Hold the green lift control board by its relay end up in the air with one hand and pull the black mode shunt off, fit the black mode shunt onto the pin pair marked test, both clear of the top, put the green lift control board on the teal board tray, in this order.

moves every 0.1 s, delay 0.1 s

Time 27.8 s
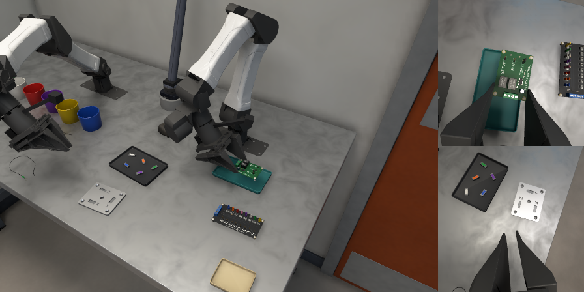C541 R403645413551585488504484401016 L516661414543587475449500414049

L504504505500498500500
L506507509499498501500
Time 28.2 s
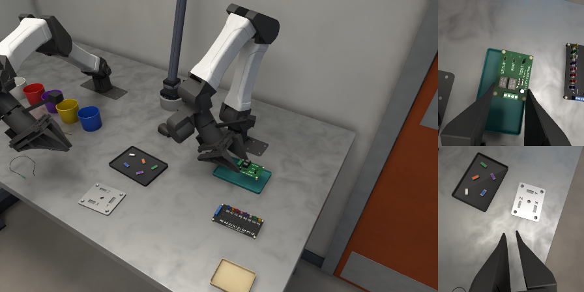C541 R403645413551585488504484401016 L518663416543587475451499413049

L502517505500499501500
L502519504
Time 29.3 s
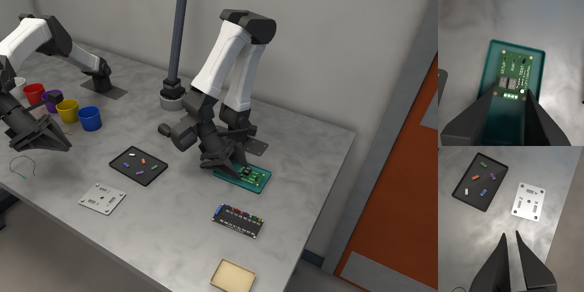C541 R403645413551585488504484401016 L519672418543587475452498412049

hold
hold
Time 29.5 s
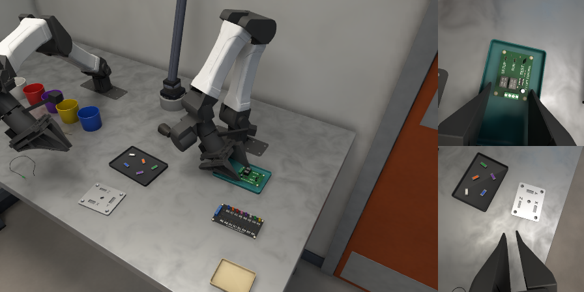C541 R403645413551585488504484401016 L519672418543587475452498412058

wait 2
L500495501
L499485500
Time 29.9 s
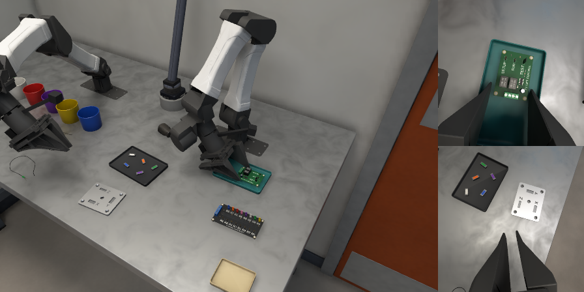C541 R403645413551585488504484401016 L519672418543587475452498412058

L498466498
L498452498500500501500
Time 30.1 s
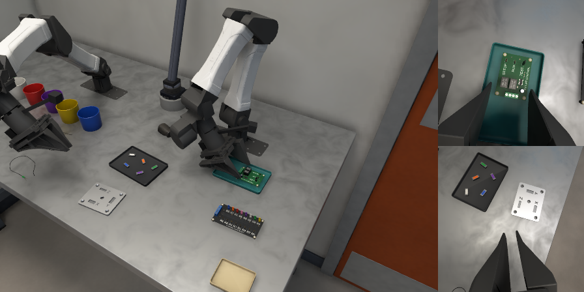C541 R403645413551585488504484401016 L519668418543587475452499412058

L499453501
L501465504
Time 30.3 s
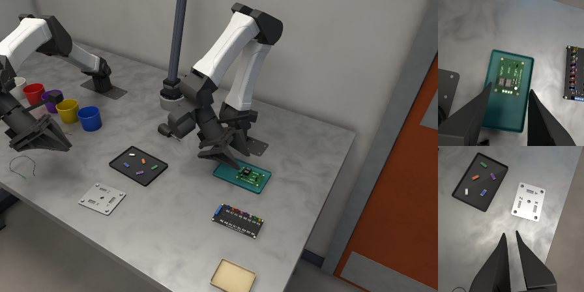C541 R403645413551585488504484401016 L518658418542587475452498412058

L502481504
hold
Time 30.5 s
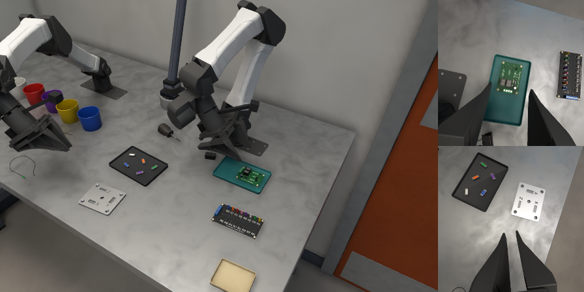C541 R403645413551585488504484401016 L518653419543587475452498412058

hold
hold
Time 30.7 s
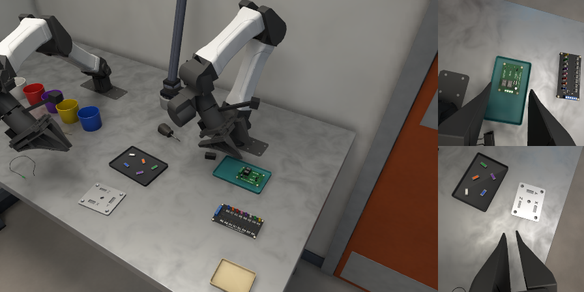C541 R403645413551585488504484401016 L519652419543587475452499412058

hold
hold
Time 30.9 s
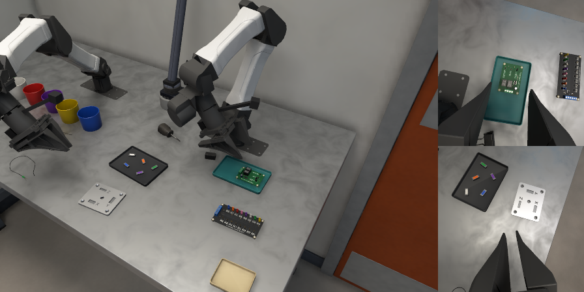C541 R403645413551585488504484401016 L519652419543587475452499412058

hold
hold
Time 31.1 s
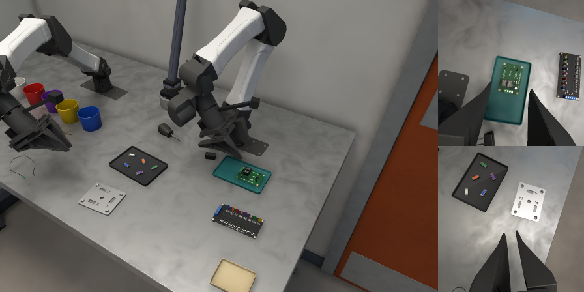C541 R403645413551585488504484401016 L519652419543587475452499412058

hold
hold
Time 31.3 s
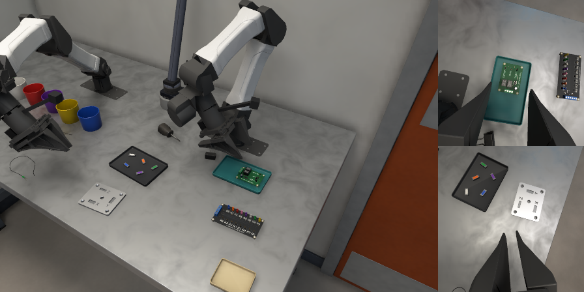C541 R403645413551585488504484401016 L519652419543587475452499412058

done
